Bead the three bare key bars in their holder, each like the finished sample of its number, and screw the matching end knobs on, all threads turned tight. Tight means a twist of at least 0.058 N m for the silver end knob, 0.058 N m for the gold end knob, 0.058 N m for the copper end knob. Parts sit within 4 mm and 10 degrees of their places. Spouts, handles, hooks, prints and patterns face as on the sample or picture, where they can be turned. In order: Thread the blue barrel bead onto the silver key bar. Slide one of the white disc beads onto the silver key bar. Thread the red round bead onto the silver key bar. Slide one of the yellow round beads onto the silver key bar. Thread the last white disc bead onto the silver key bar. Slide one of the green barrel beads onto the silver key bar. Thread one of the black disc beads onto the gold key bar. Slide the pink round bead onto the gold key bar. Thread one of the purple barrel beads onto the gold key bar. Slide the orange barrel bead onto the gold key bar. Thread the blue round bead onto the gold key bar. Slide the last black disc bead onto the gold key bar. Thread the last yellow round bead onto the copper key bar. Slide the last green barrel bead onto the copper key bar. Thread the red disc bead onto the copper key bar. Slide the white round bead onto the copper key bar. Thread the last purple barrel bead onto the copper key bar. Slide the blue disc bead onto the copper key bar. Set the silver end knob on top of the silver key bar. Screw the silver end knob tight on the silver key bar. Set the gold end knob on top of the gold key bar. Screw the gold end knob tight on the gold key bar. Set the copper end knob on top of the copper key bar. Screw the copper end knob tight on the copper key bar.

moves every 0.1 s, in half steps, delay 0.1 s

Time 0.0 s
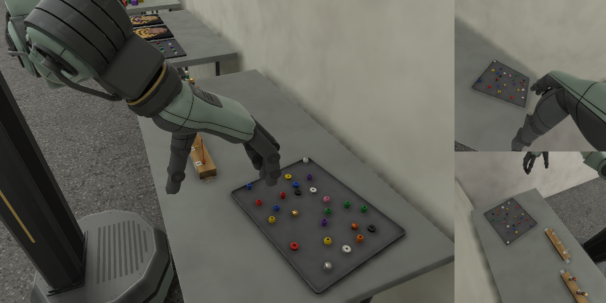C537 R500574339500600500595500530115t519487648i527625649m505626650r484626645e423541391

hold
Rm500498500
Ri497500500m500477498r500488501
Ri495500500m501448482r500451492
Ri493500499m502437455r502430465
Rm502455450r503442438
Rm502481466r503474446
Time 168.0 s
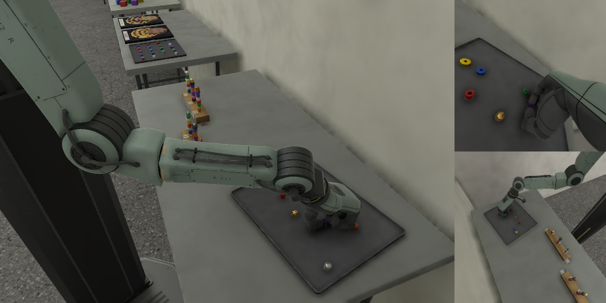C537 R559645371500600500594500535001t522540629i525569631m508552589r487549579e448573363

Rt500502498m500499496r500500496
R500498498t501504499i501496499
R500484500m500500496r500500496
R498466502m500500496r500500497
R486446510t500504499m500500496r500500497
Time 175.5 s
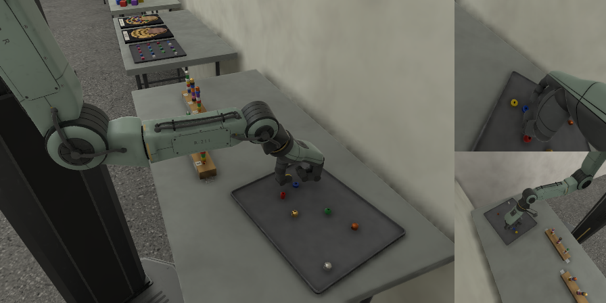C537 R547640404502600501593498535013t523534629i523579631m508553590r487548579e436575368

R502524500
R500518500i501494500
R498510500i500494500
R500504500i500494500
Rt500502500i501494500
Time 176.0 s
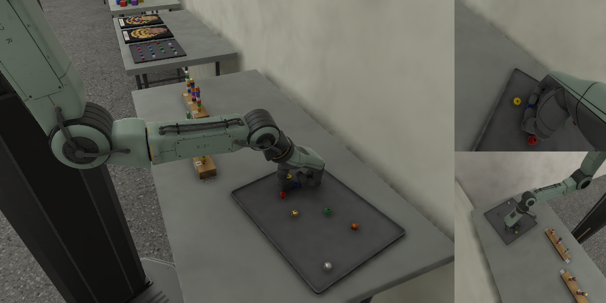C537 R548644404502600501593498535003t523539629i524570631m508553590r487548579e437575369

Rt500499499i500499499
Rt500502498i501497497m500500498r500500498
Rt501505497i501496496m500499496r500500496
Ri501495497
Rt500506498m500500496r500500496
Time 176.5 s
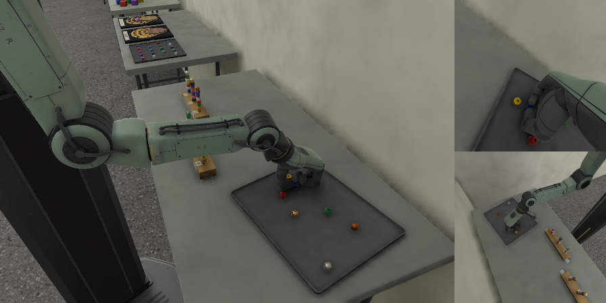C537 R548644404502600501593498535003t523538628i525568630m508552587r487548576e438575369

Rt499505499i500496499m500500496r500500497
R500498500m500500496r500500497
R500484500m500500496r500501497
R498464500t500504498m500500496r500501497
R487442504
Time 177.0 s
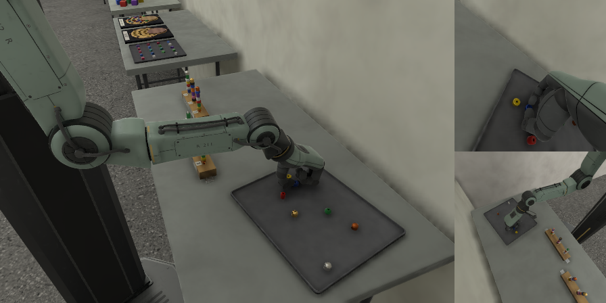C537 R548642404502600501593497535002t522539629i524568631m508552581r487549571e437575369

R472430508i501495497m500501497r500501498
R453426515
R436428523t500505498i501494497m500501498r500501498
R421436526m500501499r499501498
R413444529m500501499
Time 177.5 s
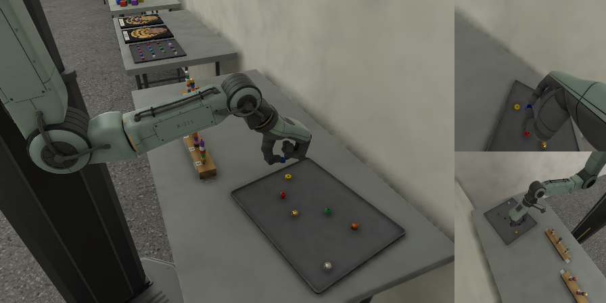C537 R536623408503600501594497535003t522539629i524568631m508553577r487551568e428576367

R408454531i501494497r500501499
R406462532
R404470532t501506497
R402476534
R400482533502502502500
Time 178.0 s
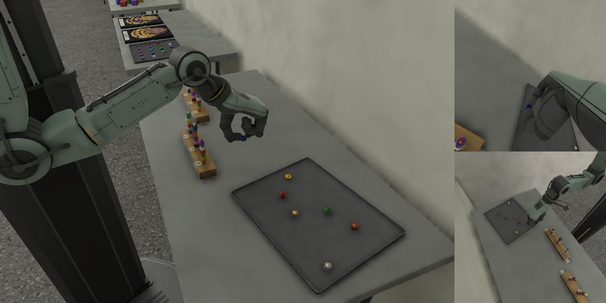C537 R511612416503600501594497535003t523539629i524568631m508554576r486552567e412576359

R402490534
R410502531
R423512527
R447522518
R470526510
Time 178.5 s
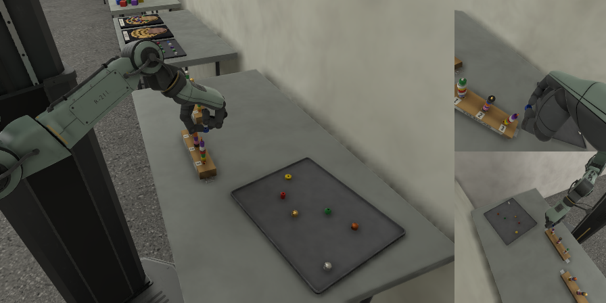C537 R489611424503600501594497534003t523539629i524568631m508554576r487552567e404573345

R489518504
R498506502
hold
hold
R500508500
R500516500
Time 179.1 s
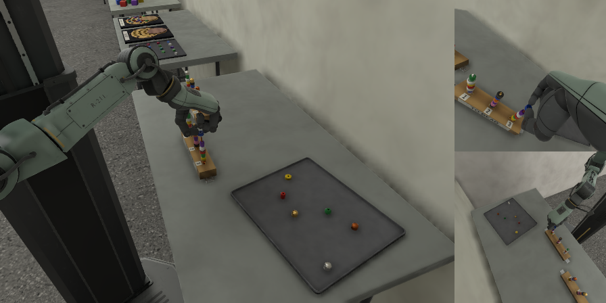C537 R485614425502600501594497534003t523539629i524568631m508554576r487552567e404572343

R500518500
R500516500t500505498i501496498
R500514500t500502499i500498499
R500514502t500499500i500501500
R500508502
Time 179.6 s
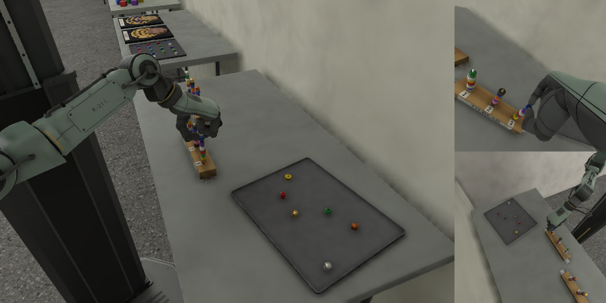C537 R485619425502600501594498534003t522539629i524568631m508554576r487552567e404572342

Rt500498500i500501500
Rt500497500i499506500m500499504r500498504
Rt500494500i499509499m500498508r500497507
Rt500496500m500498509r500497508
Rt500499500m500500507r500499507
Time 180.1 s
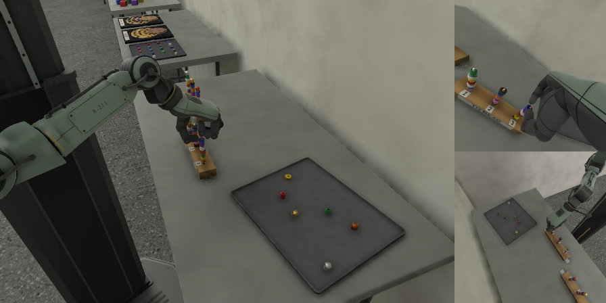C537 R485620425502600501594497534009t522535629i524574631m508553580r487550571e404572342

Rt500502500m499500505r500500505
R500496500m499500504r500500504
R500492500
R500480498
R505470493
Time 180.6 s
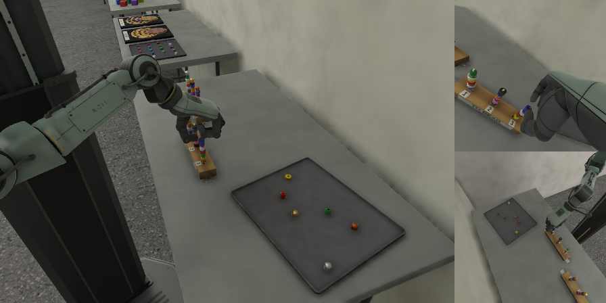C537 R485619425502600501594497534011t522535629i523578630m508552589r487548579e404572342

R522470473
R540474451
R549486441
R552496437498500500500
R552500437
